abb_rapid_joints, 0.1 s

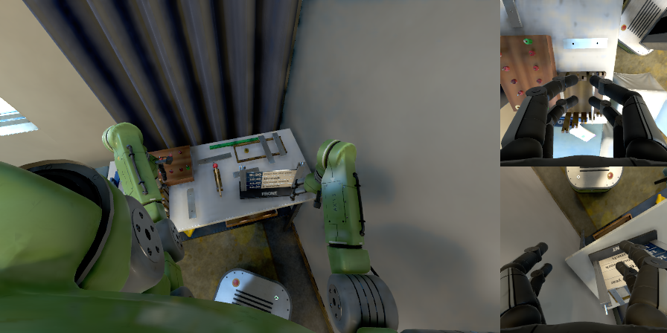R joints -16 -30 85 52 129 136 55, 444 -93 232, 0 0 -100, 0 100 0, 104, tips 18 -60 147, 18 60 146, -18 60 146, -18 -60 146. L joints 46 -36 90 50 48 -131 31, 339 457 224, 1 0 -100, -87 -49 -1, 15, tips 19 16 146, 18 -16 147, -18 -16 147, -18 16 146. Torso joints 837. Base. Camera 99 23 891, 52 17 -84, 31 -95 0
T_ROB_R: MoveAbsJ [-16.0,-29.9,84.9,51.8,128.9,136.0,54.9], vmax, fine, tool0;
T_ROB_R: g_MoveTo 103.7;
T_ROB_R: Set_thumb [18.4,-59.9,146.6];
T_ROB_R: Set_index [18.4,59.8,146.5];
T_ROB_R: Set_middle [-18.4,59.8,146.5];
T_ROB_R: Set_ring [-18.4,-59.9,146.5];
T_ROB_L: MoveAbsJ [45.5,-35.6,89.7,49.9,47.9,-130.5,31.1], vmax, fine, tool0;
T_ROB_L: g_MoveTo 15.4;
T_ROB_L: Set_thumb [18.5,15.6,146.4];
T_ROB_L: Set_index [18.4,-15.7,146.6];
T_ROB_L: Set_middle [-18.4,-15.6,146.6];
T_ROB_L: Set_ring [-18.4,16.0,146.1];
Set_torso [837.2];
Set_base [0.0,0.0,0.0];

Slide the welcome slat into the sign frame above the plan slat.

T_ROB_R: MoveAbsJ [-16.0,-29.8,84.8,51.8,128.9,136.0,55.0], vmax, fine, tool0;
T_ROB_R: g_MoveTo 104.3;
T_ROB_R: Set_thumb [18.4,-59.5,147.0];
T_ROB_R: Set_index [18.4,60.2,146.4];
T_ROB_R: Set_middle [-18.4,60.2,146.4];
T_ROB_R: Set_ring [-18.4,-60.3,146.4];
T_ROB_L: MoveAbsJ [53.6,-34.7,87.1,51.1,46.9,-129.6,23.3], vmax, fine, tool0;
T_ROB_L: Set_thumb [18.5,15.4,146.4];
T_ROB_L: Set_index [18.4,-15.5,146.5];
T_ROB_L: Set_middle [-18.4,-15.7,146.6];
T_ROB_L: Set_ring [-18.4,15.9,146.1];
Set_base [-0.2,0.0,0.0];
